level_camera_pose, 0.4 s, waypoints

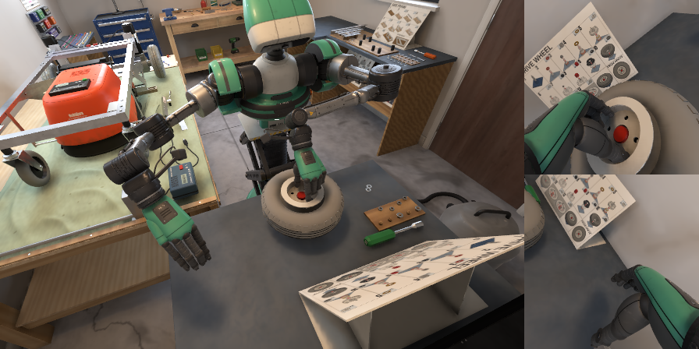R -202 496 304, 0 100 0, 74 0 -68, 95, tips 15 -8 124, 21 102 126, 4 102 125, -12 103 122, -27 100 104. L 87 562 503, -2 100 -7, -34 5 94, 46, tips 15 -2 127, 16 -81 129, 7 -44 75, -10 -40 66, -22 -39 60. Base. Camera 690, -5 69 73, 100 7 0
R449624326500600500574500432095t500500500i500500500m500500500r500500500l500500500 L522640376498600493466505594046t500500500i500500500m500500500r500500500l500500500 B500500500

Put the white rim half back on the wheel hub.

R449624326500600500574500432096t500499500i500501499l500501499 L522643376498600493466505594096t501539483i502447477
